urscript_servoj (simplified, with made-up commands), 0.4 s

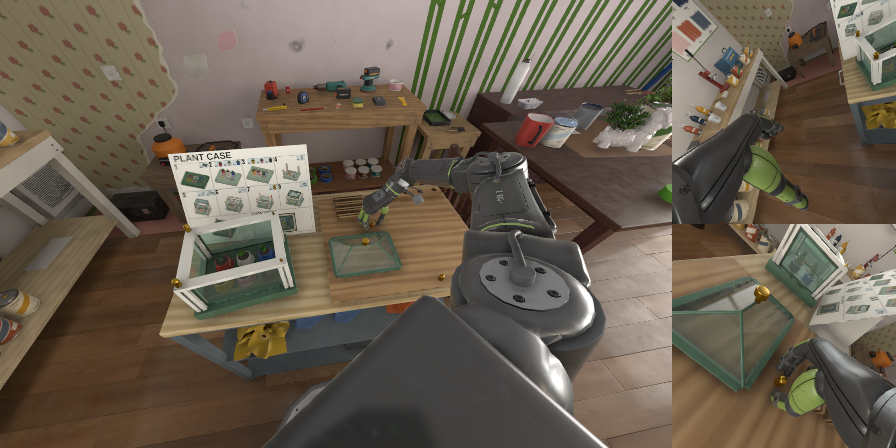R joints 70 69 -103 55 145 -62 -105, 428 -497 24, 0 0 -100, 39 92 0, 29, tips 14 25 124, 24 69 125, 6 69 125, -10 40 66, -21 39 59. L joints 69 124 -49 132 105 -63 15, 278 424 345, 0 0 -100, -100 0 0, 96, tips 15 12 123, 21 -106 124, 4 -106 125, -13 -107 122, -28 -104 102. Torso joints 457. Base. Head -39 48. Camera 82 -50 625, 53 -42 -74, -63 -78 0
right: servoj([1.2148, 1.2021, -1.8004, 0.9651, 2.5385, -1.0890, -1.8276])
right: rq_move(177)
right: set_thumb([0.014, 0.025, 0.124])
right: set_index([0.024, 0.069, 0.125])
right: set_middle([0.006, 0.069, 0.125])
right: set_ring([-0.010, 0.040, 0.066])
right: set_little([-0.021, 0.039, 0.059])
left: servoj([1.2058, 2.1708, -0.8611, 2.3004, 1.8372, -1.0970, 0.2631])
left: rq_move(0)
left: set_thumb([0.015, 0.012, 0.123])
left: set_index([0.021, -0.106, 0.124])
left: set_middle([0.004, -0.106, 0.125])
left: set_ring([-0.013, -0.107, 0.122])
left: set_little([-0.028, -0.104, 0.102])
set_torso([0.457])
set_base([0.000, 0.000, 0.0000])
set_head([-0.6755, 0.8307])

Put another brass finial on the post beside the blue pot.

right: servoj([1.2160, 1.2030, -1.8007, 0.9663, 2.5373, -1.0887, -1.8264])
right: rq_move(217)
right: set_thumb([0.015, 0.033, 0.124])
right: set_index([0.024, 0.059, 0.126])
right: set_middle([0.006, 0.059, 0.126])
right: set_ring([-0.010, 0.041, 0.066])
right: set_little([-0.021, 0.039, 0.060])
